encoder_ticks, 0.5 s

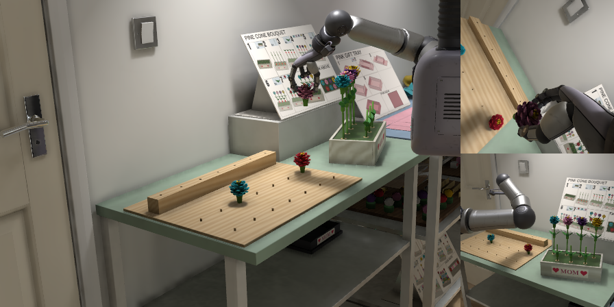R joints 134 90 69 129 -108 -88 46, 417 -307 1025, -2 -12 -99, 98 -21 1, 43, tips 13 9 104, 20 65 105, 6 64 106, -8 36 47. Torso joints 720. Base. Camera 102 1307 1311, 31 -91 -27, -95 -31 -5
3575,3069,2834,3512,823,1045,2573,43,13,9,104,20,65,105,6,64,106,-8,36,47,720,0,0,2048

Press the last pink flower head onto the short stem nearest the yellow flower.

3629,3251,2983,3401,884,929,2225,28,15,41,96,18,47,101,5,48,101,-8,36,47,720,0,0,2048
